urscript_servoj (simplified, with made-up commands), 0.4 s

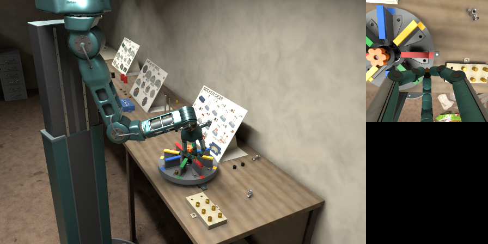R joints -47 10 101 45 -96 97, 287 350 160, 8 20 -98, 72 -69 -8, 11, tips 0 -13 152, 12 7 152, -12 7 152. Torso joints 816. Base. Camera 1096 -542 878, -64 64 -42, 70 72 3
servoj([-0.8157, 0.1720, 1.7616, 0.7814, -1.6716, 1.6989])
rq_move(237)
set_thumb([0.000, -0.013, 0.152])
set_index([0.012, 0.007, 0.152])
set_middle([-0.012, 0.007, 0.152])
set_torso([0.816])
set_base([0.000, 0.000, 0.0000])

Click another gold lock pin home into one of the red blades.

servoj([-0.8210, 0.1769, 1.5519, 0.8001, -1.5718, 1.5161])
rq_move(255)
set_thumb([0.000, -0.002, 0.146])
set_index([-0.004, -0.002, 0.142])
set_middle([0.004, -0.002, 0.142])
set_base([0.000, 0.000, -0.0001])
